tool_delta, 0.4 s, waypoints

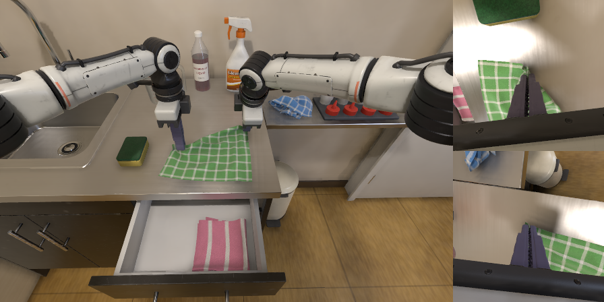R 66 431 528, 1 91 42, 0 42 -91, 3. L -136 431 444, 0 100 1, 0 -1 100, 3. Base. Head 0 46. Camera 1370, 0 72 70, 100 0 0

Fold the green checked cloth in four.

R500500500500500500515 L500500500500500500501 B500500500 E500500
